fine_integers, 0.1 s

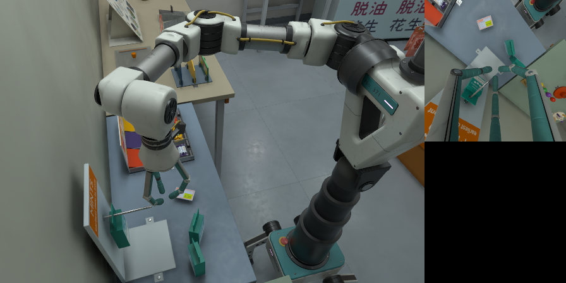R 574 11 253, 3 0 -100, -29 96 -1, 18, tips 0 -15 200, 13 7 200, -13 8 200. Camera 560 419 886, -17 -65 -74, -97 24 1
57407,1095,25314,-4524,30757,-112,1779,0,-1545,19951,1347,732,19974,-1308,758,19951

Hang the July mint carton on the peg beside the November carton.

51620,1016,21790,-2196,31342,60,1743,0,-1550,19949,1359,727,19970,-1289,807,19945
